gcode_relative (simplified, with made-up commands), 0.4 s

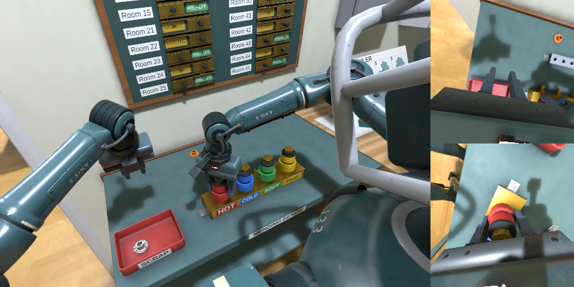R 418 87 65, -1 1 -100, 73 69 0, 53. L 495 293 162, 37 2 -93, 6 -100 0, 29. Base. Camera 7 243 552, 76 -28 -59, -39 -92 -7

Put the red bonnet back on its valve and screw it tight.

T1 G91 G1 X0.2 Y0.7 Z-0.2 A-0.6 B0.4 C-29.9 S67.8
